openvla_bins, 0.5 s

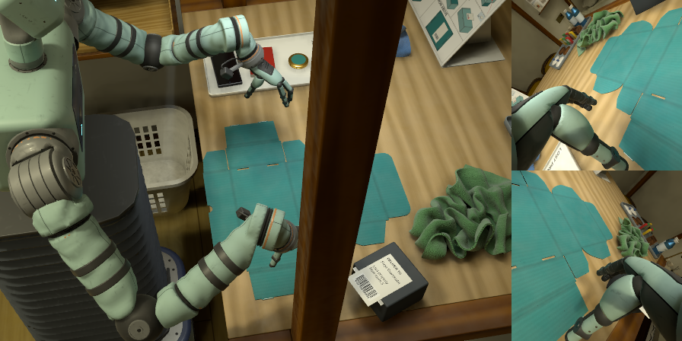R 80 177 1354, -8 65 76, 86 -33 38, 81, tips 13 -10 103, 18 89 104, 3 90 105. L 29 -177 1583, -8 59 80, -98 -19 4, 81, tips 13 10 103, 18 -89 104, 3 -90 105. Base. Camera 2082, -1 -61 -79

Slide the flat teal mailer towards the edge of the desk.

139 139 143 128 128 128 255 128 128 128 128 128 128 128 128 128 126 154 164 128 129 130 255 128 128 128 128 128 128 128 128 128 128 128 128
